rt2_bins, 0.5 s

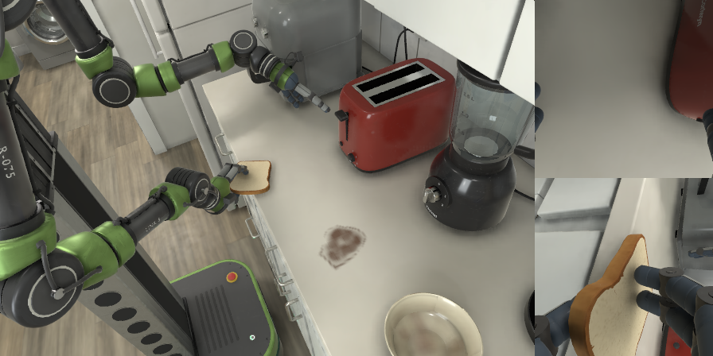R 307 3 913, 64 64 -42, 30 29 91, 18, tips 0 -18 144, 12 17 146, -12 17 146. L 565 100 989, 51 -21 -84, 18 -92 34, 126, tips 0 75 145, 12 -74 147, -12 -74 147. Camera 251 -708 1623, 12 68 -72, 92 -34 -17

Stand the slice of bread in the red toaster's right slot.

0 128 128 128 128 128 128 231 128 131 128 128 124 128 128 124 128 128 128 128 128 128 128 0 128 128 128 128 128 128 128 128 128
